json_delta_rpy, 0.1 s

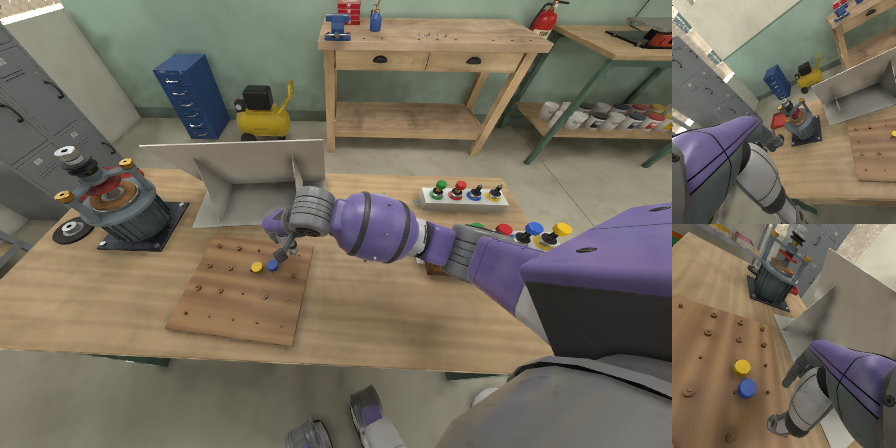R 467 -31 84, 0 0 -100, 89 46 0, 26, tips 15 18 125, 15 75 125, 7 44 74, -10 40 66. L 339 383 429, 0 0 -100, -100 0 0, 96, tips 15 12 123, 21 -106 124, 4 -106 125, -12 -107 122. Base. Head -24 53. Camera 146 -30 566, 55 -25 -80, -41 -91 0

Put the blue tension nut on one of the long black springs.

{"right": {"position": {"x": -0.1, "y": 11.9, "z": -6.8}}}
